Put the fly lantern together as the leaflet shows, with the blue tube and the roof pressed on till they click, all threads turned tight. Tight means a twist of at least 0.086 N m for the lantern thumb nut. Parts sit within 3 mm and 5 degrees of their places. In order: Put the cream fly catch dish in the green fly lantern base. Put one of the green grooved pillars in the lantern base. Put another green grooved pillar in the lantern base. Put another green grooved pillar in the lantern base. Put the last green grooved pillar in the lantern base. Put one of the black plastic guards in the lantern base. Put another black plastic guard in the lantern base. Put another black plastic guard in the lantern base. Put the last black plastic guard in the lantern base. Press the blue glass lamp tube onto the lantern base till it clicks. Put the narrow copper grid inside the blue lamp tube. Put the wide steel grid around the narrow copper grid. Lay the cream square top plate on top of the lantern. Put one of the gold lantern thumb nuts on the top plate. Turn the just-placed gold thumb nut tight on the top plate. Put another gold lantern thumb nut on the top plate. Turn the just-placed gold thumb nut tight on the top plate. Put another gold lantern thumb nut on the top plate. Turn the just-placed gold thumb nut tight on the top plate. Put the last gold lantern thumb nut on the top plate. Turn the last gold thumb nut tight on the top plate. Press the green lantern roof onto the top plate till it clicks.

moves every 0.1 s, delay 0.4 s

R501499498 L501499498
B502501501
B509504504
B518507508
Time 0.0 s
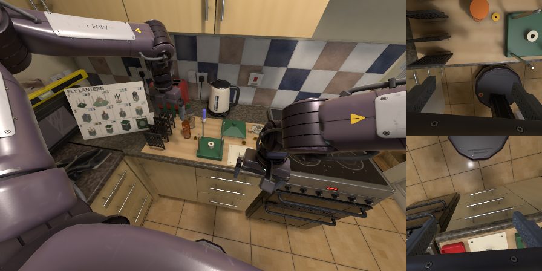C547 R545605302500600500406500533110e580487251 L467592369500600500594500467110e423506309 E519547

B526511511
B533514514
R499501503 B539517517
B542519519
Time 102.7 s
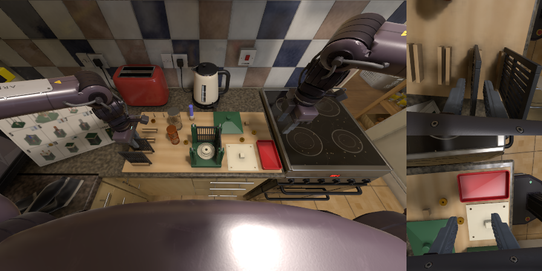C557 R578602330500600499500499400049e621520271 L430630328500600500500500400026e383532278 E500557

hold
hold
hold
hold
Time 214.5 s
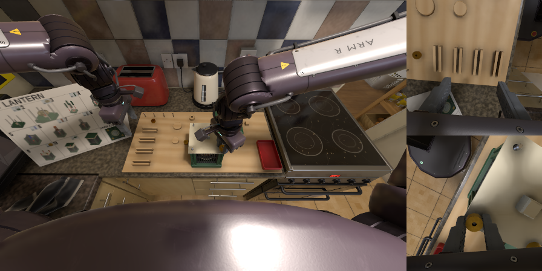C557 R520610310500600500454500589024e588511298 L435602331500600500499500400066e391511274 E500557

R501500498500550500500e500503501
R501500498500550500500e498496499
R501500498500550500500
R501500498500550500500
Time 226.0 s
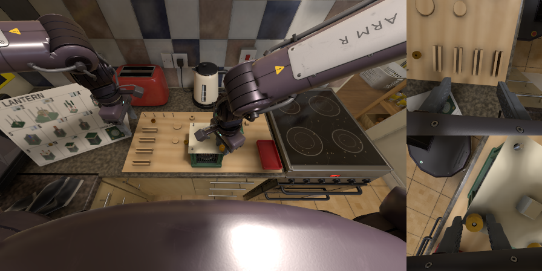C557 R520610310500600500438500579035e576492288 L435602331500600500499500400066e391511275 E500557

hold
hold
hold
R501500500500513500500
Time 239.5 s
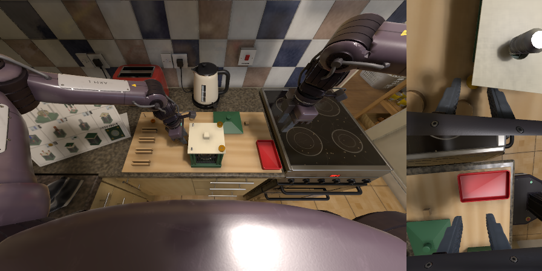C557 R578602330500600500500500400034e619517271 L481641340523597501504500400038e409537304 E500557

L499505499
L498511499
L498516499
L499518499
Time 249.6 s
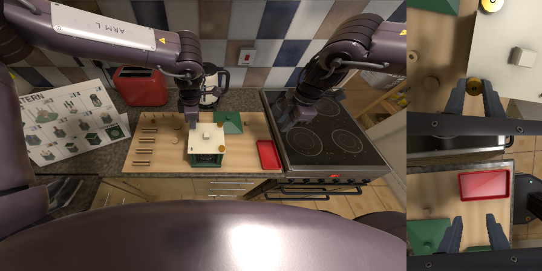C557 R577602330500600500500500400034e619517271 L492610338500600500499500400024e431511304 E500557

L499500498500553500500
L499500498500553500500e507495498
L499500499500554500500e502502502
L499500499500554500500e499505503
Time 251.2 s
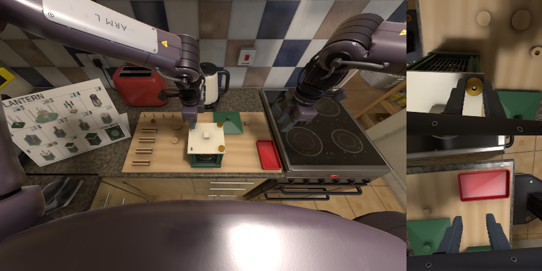C557 R577602330500600500500500400034e619516271 L492610338500600500516500599024e437502299 E500557

L499500498500531500500
L499500498500505500500
L499499500500480500500
L498499500500461500500
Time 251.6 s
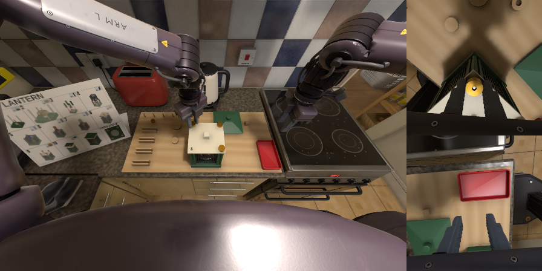C557 R577602330500600500500500400034e619516271 L492610338500600500581500558024e438501299 E500557

L498499499500451500500
L499499499500448500500
L499499499500447500500
L499500499500447500500
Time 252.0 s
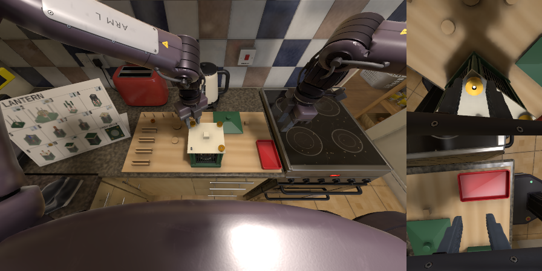C557 R577602330500600500500500400034e619516271 L492610338500600500579501562034e438501299 E500557

L499500499500447500500
L499500498500447500500
L499499499501448501500
L499499499501448501500
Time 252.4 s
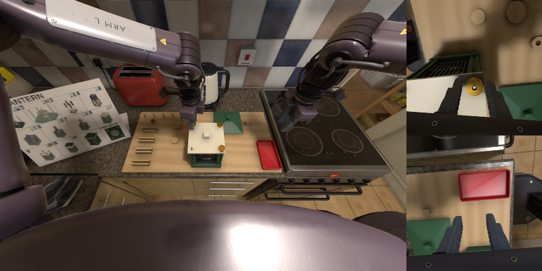C557 R577602330500600500500500400034e619516271 L492610338500600499510501599034e434506302 E500557

L499499499500447500500e497511505
L498500499500447500500
L499500498500447500500e498509504
L499500498500447500500e501502501
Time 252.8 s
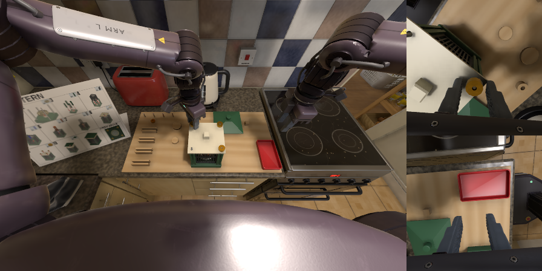C557 R577602330500600500500500400034e619516271 L492610338499600500435500576034e431513305 E500557

L499499499500447500500e502500501
L499499498500448500500e503500501
L499499498500447500500
L498500499500447500500e503499500
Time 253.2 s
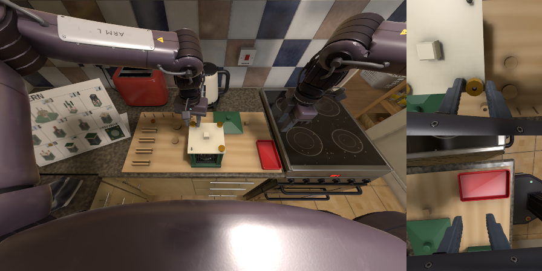C557 R577602330500600500500500400034e619516271 L492610338500600499400500505034e429517307 E500557

L498500499500447500500
L499499499500448501500e503498500
L499500499500447500500e504500501
L499499499500447500500e502501501
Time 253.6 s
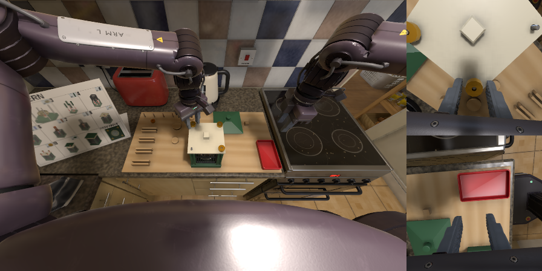C557 R577602330500600500500500400034e619516271 L492610338500600499427500431034e428518307 E500557

L499499498500447500500e502502501
L499499498500447500500e502503502
L499500498500449500485e502500501
L498500499500457500500
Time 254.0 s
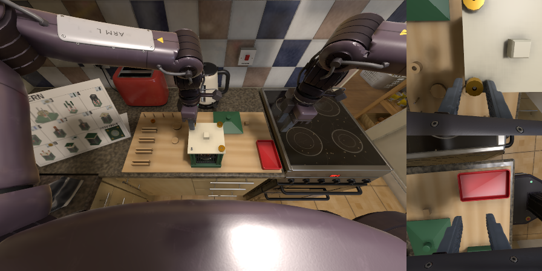C557 R577602330500600500500500400034e619516271 L492610338500600500500500400034e429517306 E500557

L499499499500467500500
L499499499500481500500
hold
hold
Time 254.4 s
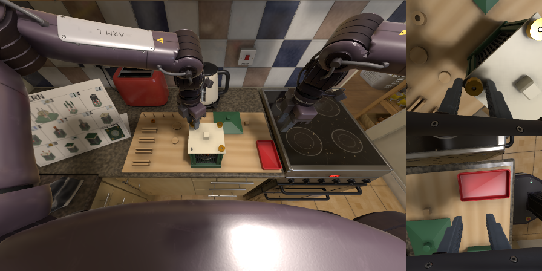C557 R577602330500600500500500400034e619516271 L492610338500600500570500429034e429517307 E500557

hold
L499500498500500500495
hold
hold
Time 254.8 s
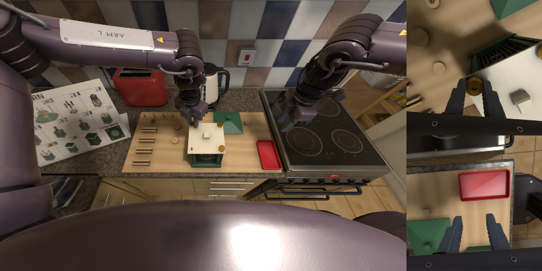C557 R577602330500600500500500400034e619517271 L492610338500600500585500447022e428519307 E500557

L499500498500513500500e504495499
L499500498500528500500
L499500498500540500500
L499500498500549500500e506490496
L499500498500553500500
L499500498500553500500
L499500498500552500500e508488496
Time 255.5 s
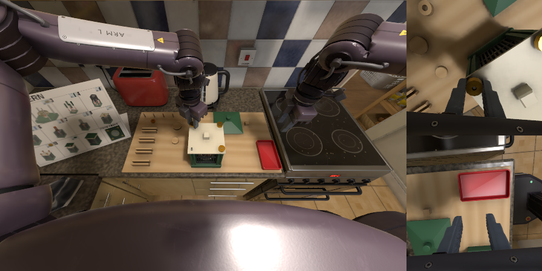C557 R577602330500600500500500400034e619517271 L492610338500600500572500431022e429517307 E500557

L499500498500553500500
L499500498500553500500
L499500498500553500500e510488494
L499500498499553500500
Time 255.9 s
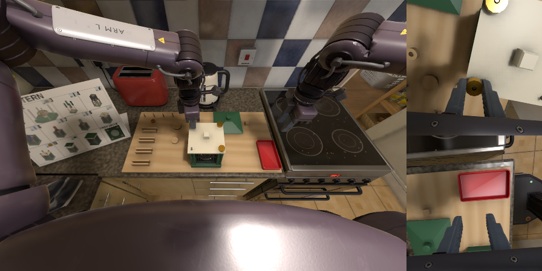C557 R577602330500600500500500400034e619516271 L492610338500600500503500400022e431512305 E500557

L499500498499553500500
L499500498500553500500
L499500498500552500500e506496498
L499500498500553500500e501502502
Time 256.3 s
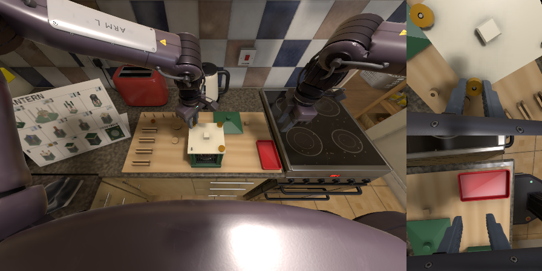C557 R577602330500600500500500400034e619516271 L492610338500600500430500429022e434506302 E500557

L499500498500553499500
L499500498499553499500e502501501
L499500498500553500500e500504503
L499500498500552500500e500504503
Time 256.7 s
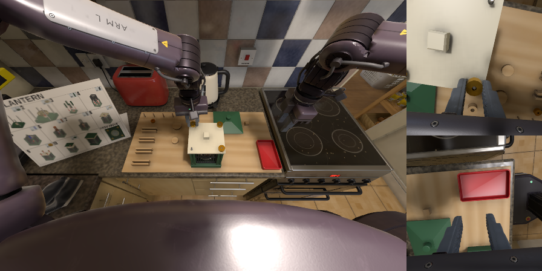C557 R577602330500600500500500400034e619516271 L492610338500600500400500502022e437502299 E500557

L499500498500552500500e501503503
L499500498500553500500e501504503
L499500498499553500500
L499500498499553500500e502502501
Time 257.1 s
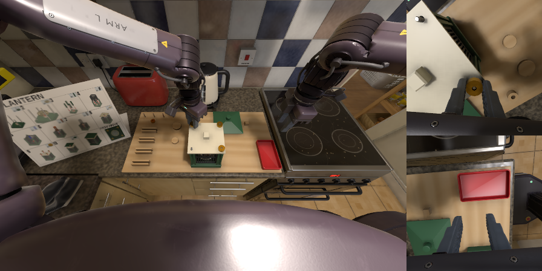C557 R577602330500600500500500400034e619516271 L492610338500600500433500574022e437502299 E500557

L499500498500553500500e500503502
L499500498500553499500e501502502
L499500498499551499512
L499500498499543500500
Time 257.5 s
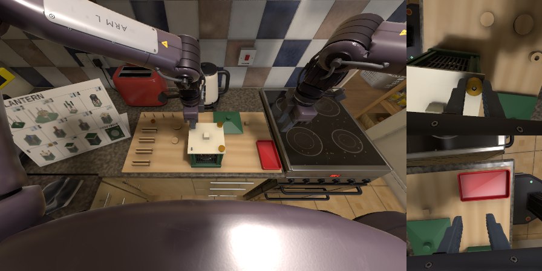C557 R577602330500600500500500400034e619516271 L492610338500600500507500600022e437502299 E500557

L499500498500531500500
L499500498500505500500
L499500498500479500500
L498499500500461500500
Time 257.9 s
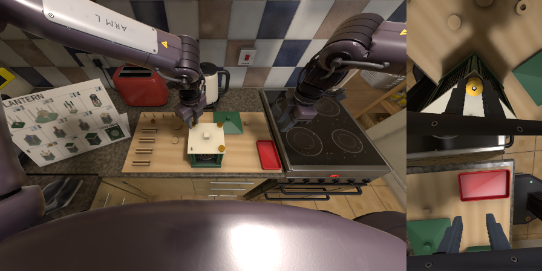C557 R577602330500600500500500400034e619516271 L492610338500600500577500564022e438502299 E500557

L498499500500451500500
L499499499500448500500
L499499499500447500500
L499499499501447500500
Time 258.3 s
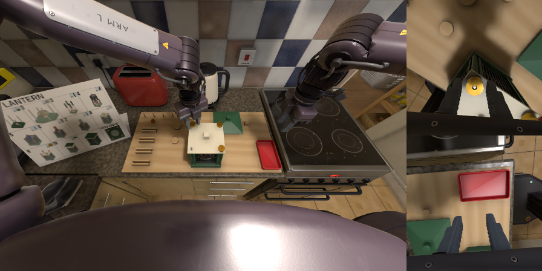C557 R577602330500600500500500400034e619516271 L492610338500600499583501556034e438501299 E500557

L499500499501447500500
L499500499500447500500
L499499499500448500500
L499499499500448500500e498511505
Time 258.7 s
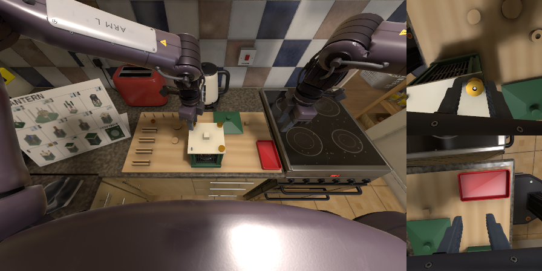C557 R577602330500600500500500400034e619516271 L492610338500600499520501598034e434507302 E500557

L499500499500447500500
L499500498500447500500
L499499498500447500500e500509504
L499499499500447501500e503501501
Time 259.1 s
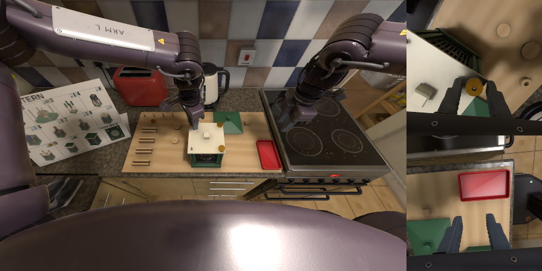C557 R577602330500600500500500400034e619516271 L492610338500600500443500582034e430513305 E500557

L499499499500448501500
L499499498500447500500e502500501
L499500498500447500500e501499500
L499500499500448500500e503498500
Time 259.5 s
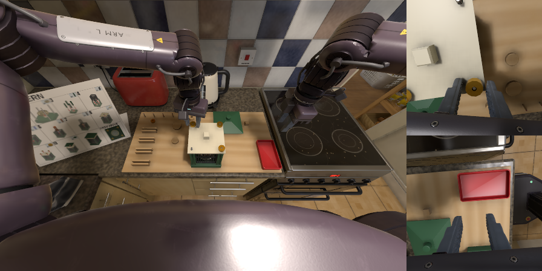C557 R577602330500600500500500400034e619516271 L492610338500600500401500515034e428517307 E500557

L499500499500447500500e502501501
L499499499500447500500e501501501
L498500498500447500500e501501501
L498499498500447500500e502499500
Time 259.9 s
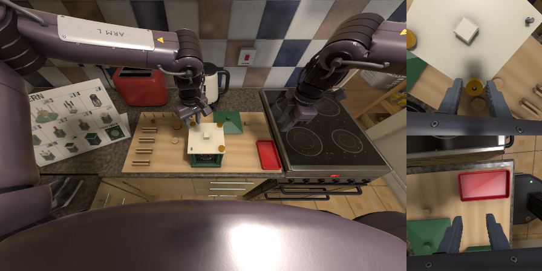C557 R577602330500600500500500400034e619516271 L492610338500600500421500439034e429517307 E500557

L499499499500447500500e503501501
L499499499500447500500e502503502
L499500499500449500485e503501501
L499500498500457500500
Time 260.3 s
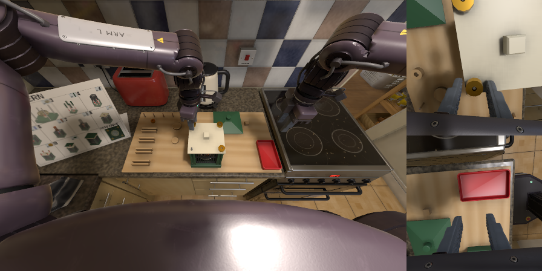C557 R577602330500600500500500400034e619516271 L492610338500600499489499401034e428517307 E500557

L499499498500467500500
L498499499500481500500
L499499498500494500492
hold
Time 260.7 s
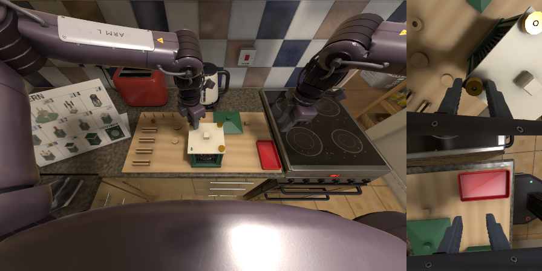C557 R577602330500600500500500400034e619516271 L492610338500600500564500423034e429517307 E500557

hold
hold
hold
hold
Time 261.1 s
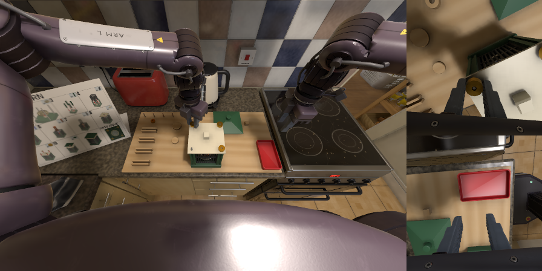C557 R577602330500600500500500400034e619516271 L492610338500600500585500447024e428519307 E500557

L499499499500513500500e504495499
L499499499500528500500
L499499498500540500500
L499499498500549500500e507489497
L499500498500552500500
L499500498500553500500e508488495
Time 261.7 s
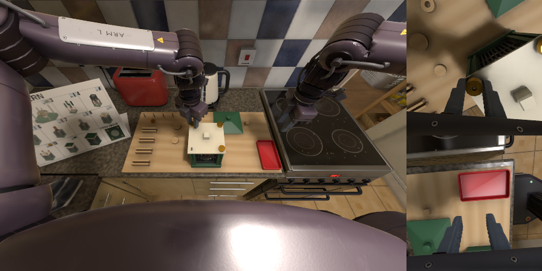C557 R577602330500600500500500400034e619516271 L492610338500600500576500436024e428518307 E500557

L499500498500553500500
L499500498500552500500
L499500498500553500500e509488495
L499500498500553500500
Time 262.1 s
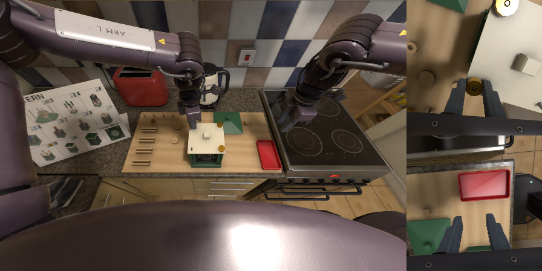C557 R577602330500600500500500400034e619516271 L492610338500600500513500401024e430514305 E500557

L499500498500553500500
L499500498499553500500e511488494
L499500498499553500500e507494497
L499500498500553500500
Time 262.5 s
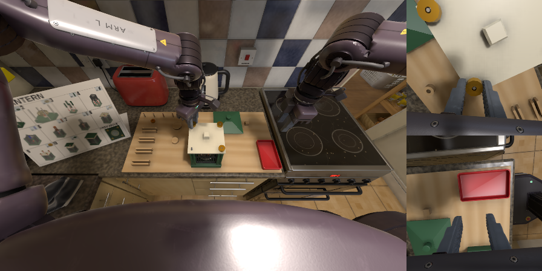C557 R577602330500600500500500400034e619516271 L492610338500600500437500422024e433508302 E500557

L499500498500552500500e502501501
L499500498500552500500e500504503
L499500498500553500500e502502502
L499500498500553500500e501502502
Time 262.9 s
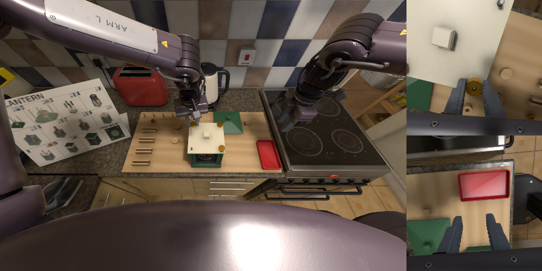C557 R577602330500600500500500400034e619516271 L492610338500600500400500492024e436503300 E500557

L499500498499553500500e502501501
L499500498499553500500e502501501
L499500498500553499500e501502502
L499500498499552499500e502501501
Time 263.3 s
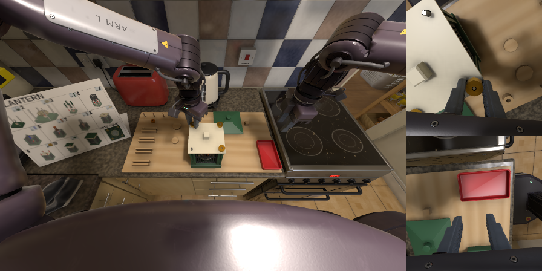C557 R577602330500600500500500400034e619516271 L492610338500600500425500567024e437503300 E500557

L499500498499552500500e501503502
L499500498500553500500e502502502
L499500498500553500500e502501502
L499500498499551500510
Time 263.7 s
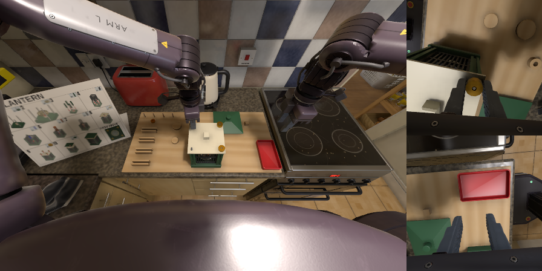C557 R577602330500600500500500400034e619516271 L492610338500600500497500600024e437503300 E500557

L499500498499544500500
L499500498500531500500
L499499499500505500500
L499499500500479500500
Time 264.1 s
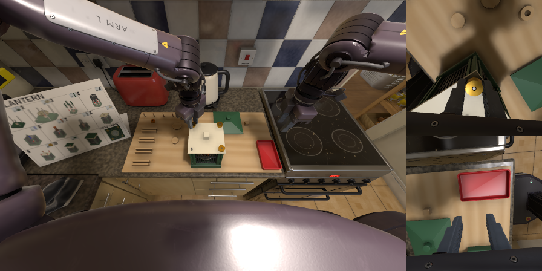C557 R577602330500600500500500400034e619516271 L492611338500600500570500572024e437503300 E500557

L498499500500461500500
L498499499500451500500
L499499499500448500500
L499500499501447500500
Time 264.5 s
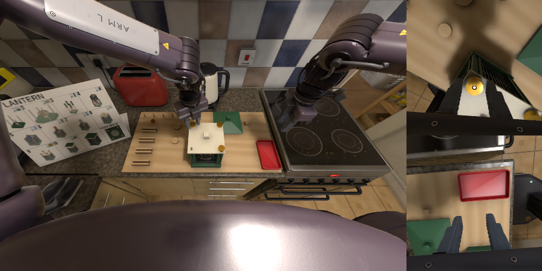C557 R577602330500600500500500400034e619517271 L492611338500600499586501550034e439501299 E500557

L499500499501447500500
L499499498500447500500
L499499499500447500500e497512506
L499500499500448500500
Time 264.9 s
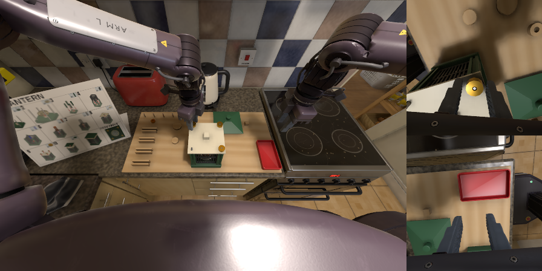C557 R577602330500600500500500400034e619516271 L492611338500600499530501595034e435506301 E500557

L499500499500448500500
L499499499500447500500
L499499499500447500500
L499500498500447500500e500507503
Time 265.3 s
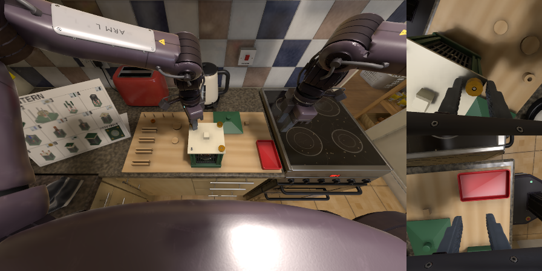C557 R577602330500600500500500400034e619516271 L492611338500600500452500588034e431511304 E500557

L499500498500447501500e504500501
L499499498500448501500
L499499499500448500500e502501501
L499500499500447500500e502499500
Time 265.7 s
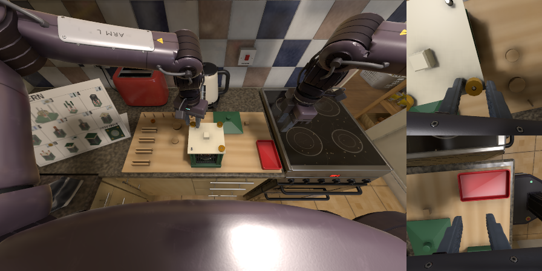C557 R577602330500600500500500400034e619516271 L492610338500600499403501525034e428517307 E500557

L499499499500447500500e503496499
L499500498500447500500
L499499498500447500500e501502501
L498499499500447500500e502501501
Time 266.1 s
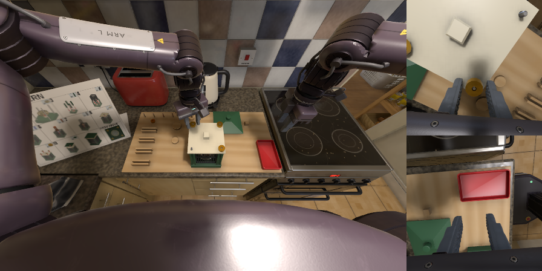C557 R577602330500600500500500400034e619516271 L492610338500600499415500448034e428518307 E500557

L499499499500448501500e503500501
L499500498500447500500e503500501
L499500499500447500500e501502501
L498499499500449500482e502500500
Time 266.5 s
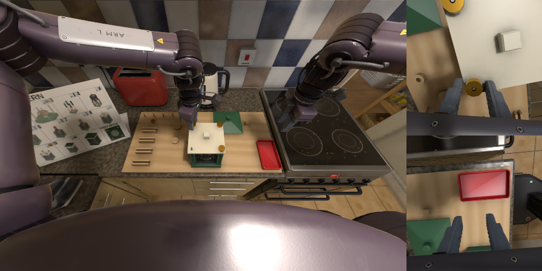C557 R577602330500600500500500400034e619516271 L492610338500600499480499402034e428518307 E500557

L498499498500456500500
L499499498500466500500
L499500499500481500500
hold
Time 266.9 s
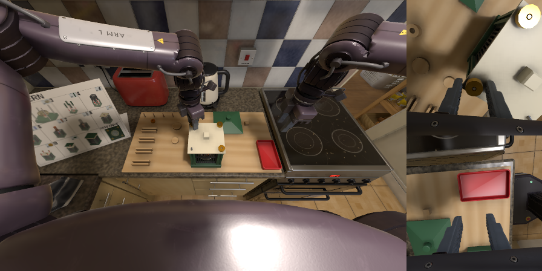C557 R577602330500600500500500400034e619516271 L492610338500600499556500417034e428517307 E500557

hold
hold
L499500499500500500490
hold
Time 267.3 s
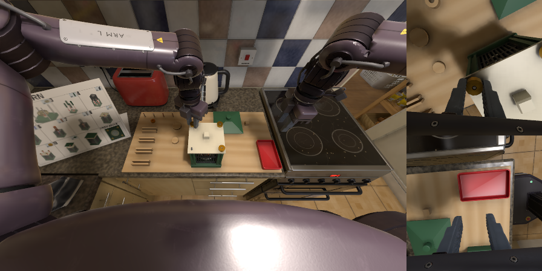C557 R577602330500600500500500400034e619516271 L492610338500600499585500447022e428519307 E500557

hold
L499500499500514500500e504495499
L499500499500529500500
L499500499500540500500
L500500499500548500500e507489497
L500500499500552500500
L500500499500552499500
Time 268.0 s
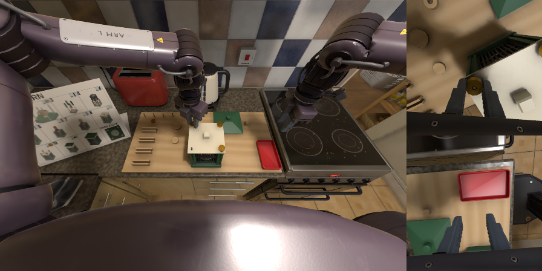C557 R577602330500600500500500400034e619516271 L492610338500600499580500440022e428518307 E500557

L500500499500552499500e508488495
L500500499500553500500
L500500498500553500500
L500500498500552499500
